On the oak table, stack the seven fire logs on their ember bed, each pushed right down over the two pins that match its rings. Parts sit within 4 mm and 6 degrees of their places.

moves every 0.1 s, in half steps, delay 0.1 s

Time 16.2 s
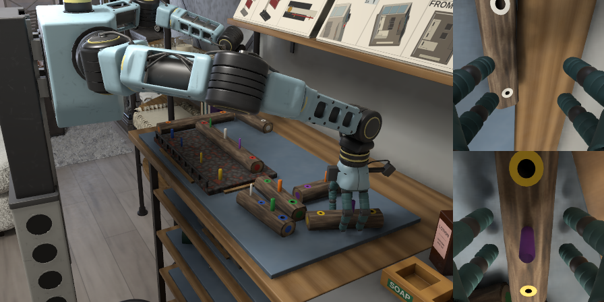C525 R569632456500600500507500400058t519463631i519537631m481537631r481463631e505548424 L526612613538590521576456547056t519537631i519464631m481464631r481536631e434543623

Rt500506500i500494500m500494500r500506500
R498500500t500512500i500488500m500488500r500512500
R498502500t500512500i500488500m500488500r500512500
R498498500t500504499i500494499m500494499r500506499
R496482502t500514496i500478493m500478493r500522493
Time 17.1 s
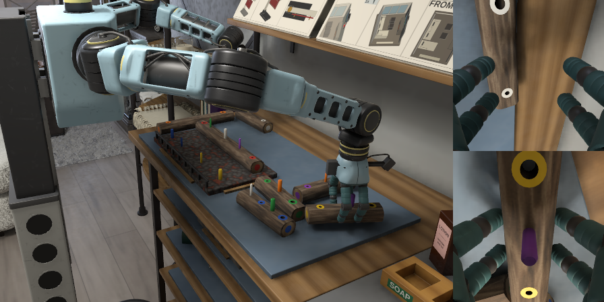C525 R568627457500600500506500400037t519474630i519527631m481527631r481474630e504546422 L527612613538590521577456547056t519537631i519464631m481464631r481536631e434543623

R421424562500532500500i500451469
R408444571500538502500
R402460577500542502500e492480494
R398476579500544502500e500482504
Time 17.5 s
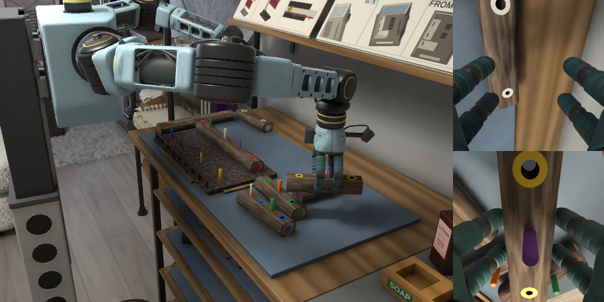C525 R555614467501600500488500401037t519475630i519527631m481527631r481474630e499541416 L526612613538590521576456547056t519537631i519464631m481464631r481536631e434543623

R396488581500544502500e504484508
R396494581500544504500e511484519
R395498583500544504500
R395498583500544502500
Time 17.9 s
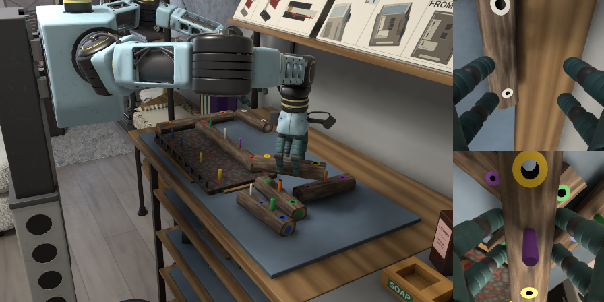C525 R537611481501600499462500408037t519475630i519527631m481527631r481474630e499539416 L526612613538590521576456547056t519537631i519464631m481464631r481536631e434543623

R393500582500544502500
R394500580500544502500
R394502580500544502500
R396504581502544502500
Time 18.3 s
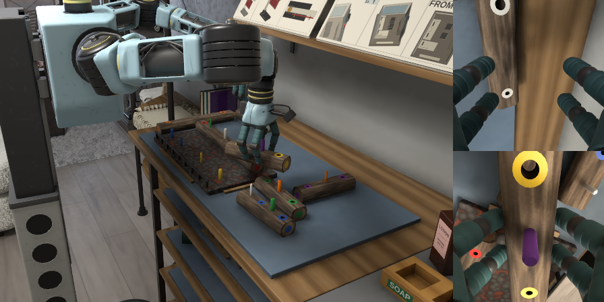C525 R519611495500600499439499421037t519475630i519527631m481527631r481474630e503536423 L526612613538590521576456547056t519537631i519464631m481464631r481536631e434543623

R396510581502544502500e531484586
R398516579502542502500e529486596
R404522573500540502500
R427530554500530502500
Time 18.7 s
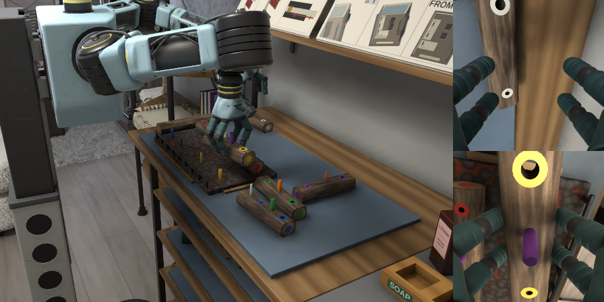C525 R502613509500600499420499440037t519475630i519527631m481527631r481474630e509533437 L526612613538590521576456547056t519537631i519464631m481464631r481536631e434543623

R454534534502518502500
R477526515502508502500
R490514503
hold
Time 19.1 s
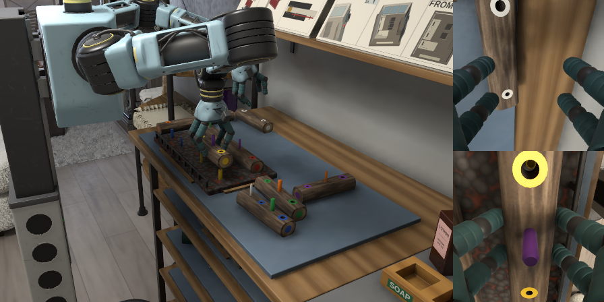C525 R492618516499600498413498452037t519475630i519527631m481527631r481474630e511534449 L526612613538590521576456548056t519537631i519464631m481464631r481536631e434543623

hold
hold
hold
hold
R500500498
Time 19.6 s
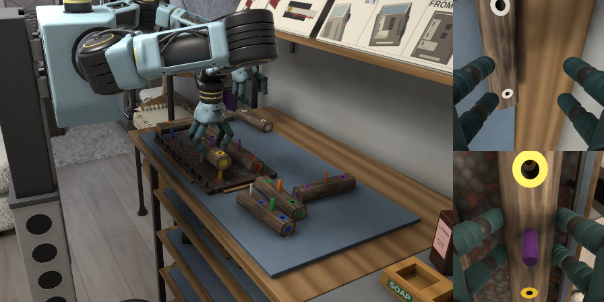C525 R492619516498600499412498452037t519475630i519527631m481527631r481474630e511535449 L526612613538590521576456548056t519537631i519464631m481464631r481536631e434543623

R500500496
hold
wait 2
R496502500
R496508500t500531486
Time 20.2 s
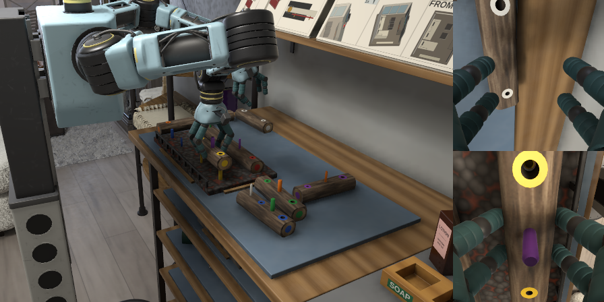C525 R492619516498600499412498452037t519475630i519527631m481527631r481474630e511535449 L526612613538590521576456547056t519537631i519464631m481464631r481536631e434543623

R496514500502500498500
R498518498
R498518498
R498518498
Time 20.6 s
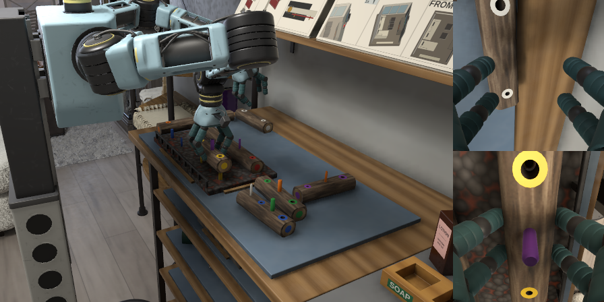C525 R492621516499600500412499452037t519474630i519527631m481527631r481474630e512536449 L526612613538590521576456548056t519537631i519464631m481464631r481536631e434543623

R498514498
hold
hold
hold
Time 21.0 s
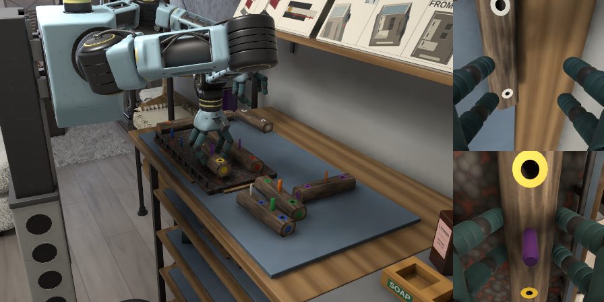C525 R492624516499600500412499452037t519474630i519527631m481527631r481474630e512537450 L526612613538590521576456548056t519537631i519464631m481464631r481536631e434543623

hold
R498510500
R498522500
R498530500
R498530500
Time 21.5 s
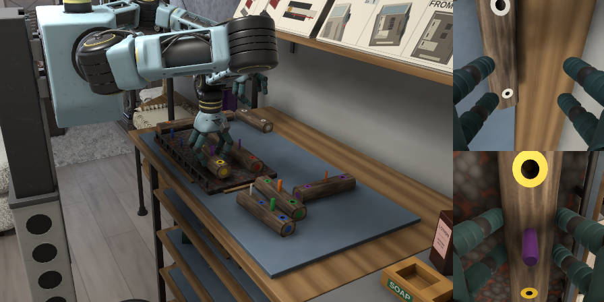C525 R492626516499600500412499452037t519474630i519527631m481527631r481474630e512538450 L526612613538590521576456547056t519537631i519464631m481464631r481536631e434543623

R498528500
R498522500
R498512498
R498506498t499532485i500452470
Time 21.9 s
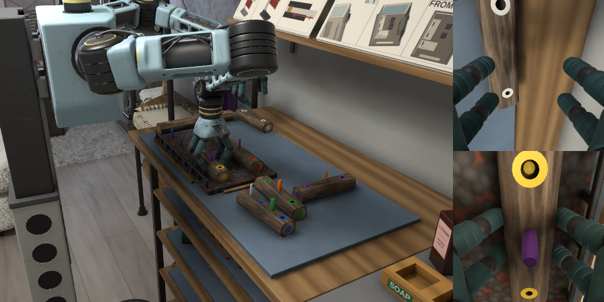C525 R491629516499600500412499452037t519474630i519527631m481527630r481474630e513540451 L526612613539590521576456547056t519537631i519464631m481464631r481536631e434543623

hold
R498504500
hold
hold
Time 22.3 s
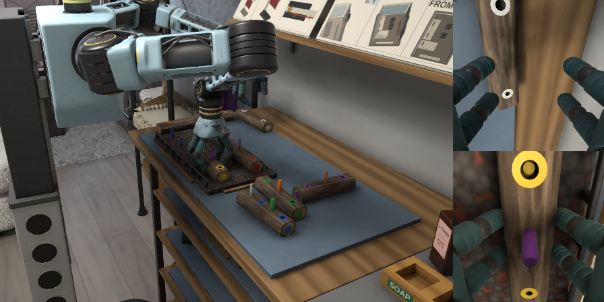C525 R492629516499600500412499452037t518474630i519527631m481527630r481474630e512540451 L526612613538590521576456547056t519537631i519464631m481464631r481536631e434543623

hold
Rt500525490i500461481m500461481r500538481
Rt500509498i500485496m500485496r500514496
R498502500t500499500i500501500m500501500r500499500
R498498500t500497500i500503500m500503500r500497500
R498480498t500495500i500505500m500505500r500495500
R502458494500498500500t500494500i500505500m500505500r500494500e495474486
R516438471t500495501
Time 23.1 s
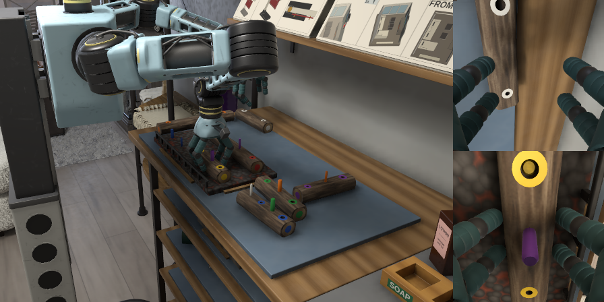C525 R491628516499600500412499452044t518471630i519531631m481530631r481470630e512540451 L526612613538590521576456548056t519537631i519464631m481464631r481536631e434543623

R531432444500496500500
R551446413r500499501
R562468393500496500500
R568486383498496500500
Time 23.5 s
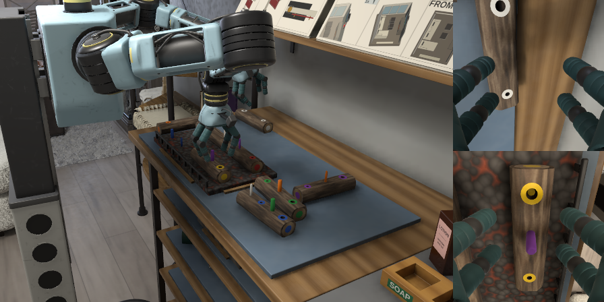C525 R497617508499600500413499450052t518466631i519534631m481534631r481466630e509534438 L526612613538590521576456548056t519537631i519464631m481464631r481536631e434543623

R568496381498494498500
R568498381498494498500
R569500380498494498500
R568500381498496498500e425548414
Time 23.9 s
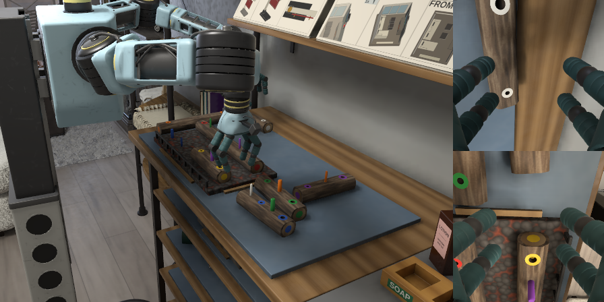C525 R509616488499600501415500448052t518466631i519534631m481534631r481466631e498539415 L526612613538590521576456547056t519537631i519464631m481464631r481536631e434543623

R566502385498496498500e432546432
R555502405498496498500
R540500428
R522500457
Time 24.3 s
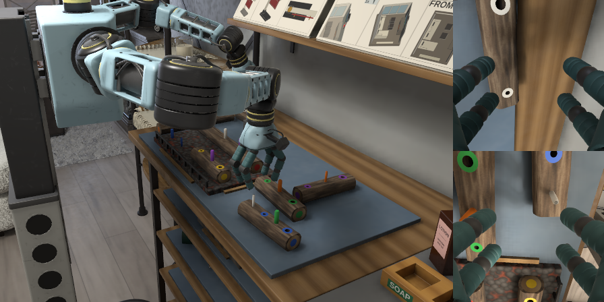C525 R521616469500600501416501445052t518466631i519534631m481534631r481466631e485547402 L526612613538590521576456547056t519537631i519464631m481464631r481536631e434543623

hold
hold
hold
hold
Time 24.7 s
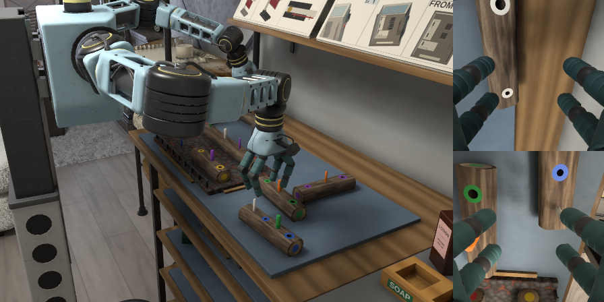C525 R524616463500600500417500445052t518466631i519534631m481534631r481466631e483548400 L526612613538590521576456547056t519537631i519464631m481464631r481536631e434543623

hold
R501502486t500497501i500503501m500503501r500497500
R504506470498498500500
R509512444t500498500
R512516425i500501500
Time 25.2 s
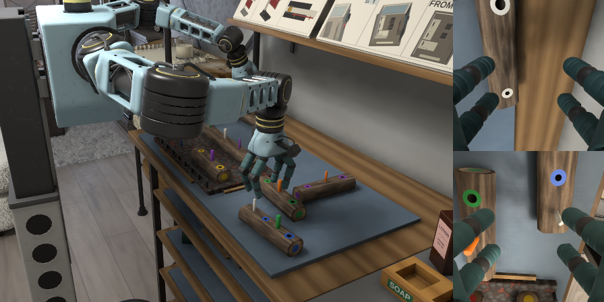C525 R525616461500600500417500445056t518463631i519536631m481536631r481464631e481548399 L526612613538590521576456547056t519537631i519464631m481464631r481536631e434543623

R515524413500498500500
R515532411500496500500
R512548433
R506558458
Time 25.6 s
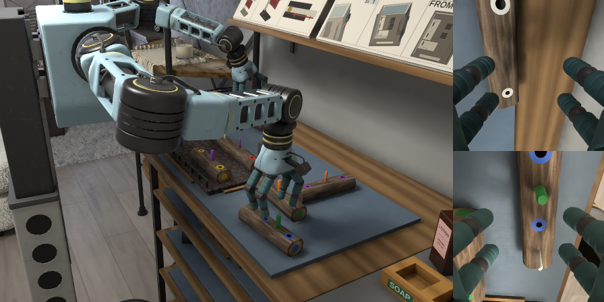C525 R527621447500600500418500443058t518463631i519537631m481537632r481463631e473552394 L526612613538590521576456547056t519537631i519464631m481464631r481536631e434543623

R501558482
R498548494498500498500
R498528500
hold
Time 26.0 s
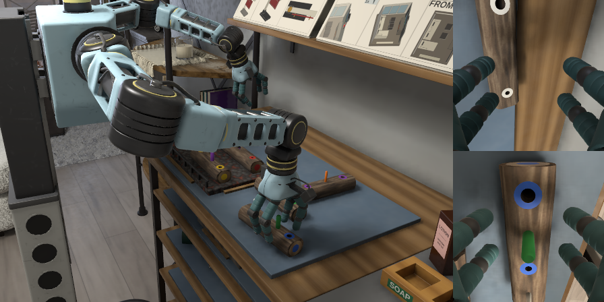C525 R529631442500600500418500443058t518463631i519537631m481537632r481463631e473552394 L527612613538590521576456547056t519537631i519464631m481464631r481536631e434543623

R498500500
hold
hold
hold
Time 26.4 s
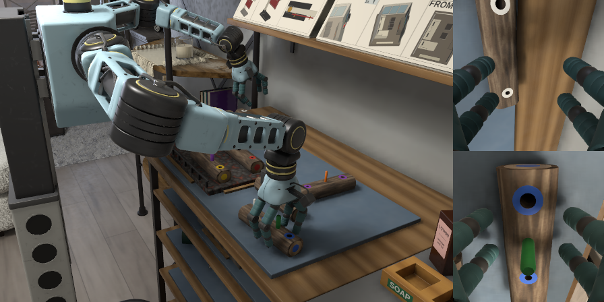C525 R529632441500600500418500443058t518463631i519537631m481537632r481463631e473552394 L526612613538590521576456547056t519537631i519464631m481464631r481536631e434543623

hold
R496498502
hold
hold
R498498502
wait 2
Rt500512500i500488500m500488500r500512500
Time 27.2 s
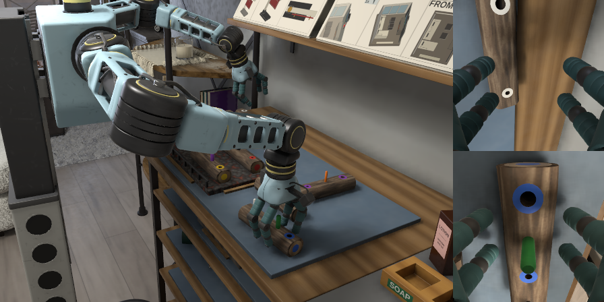C525 R529632442500600500418500443058t518463631i519537631m481537632r481463631e473552395 L526612613538590521576456547056t519537631i519464631m481464631r481536631e434543623

R498500500
R498502500t500512500i500488500m500488500r500512500
R496500502t500504499i500493498m500492498r500507498
R496482504500498500500t500517494i500473490m500473490r500526490
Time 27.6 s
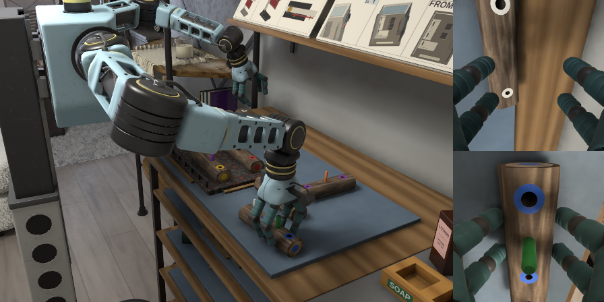C525 R529632442500600500418500443040t518473631i519529632m481529632r481472632e473552395 L526612613538590521576456547056t519537631i519464631m481464631r481536631e434543623

R491462512500492500500t500529487i500456476m500456476r500543477
R478444539500474500500t500533484i500452471m500452470r500548471
R460438570500452500500i500452470m500452469
R447440597500432500500i500451470m500451469r500547471
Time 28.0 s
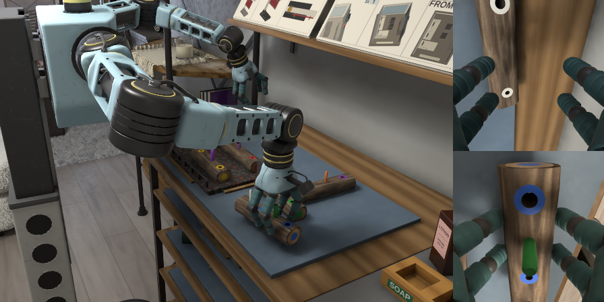C525 R527626446501600500424500435037t518474630i519527631m481527631r481474631e472552394 L527612613538590521576456547056t519537631i519464631m481464631r481536631e434543623

R442444609500424500500t500532485
R438450615500420502500i500451469r500548470
R438452615500418502500
R436456617500418502500
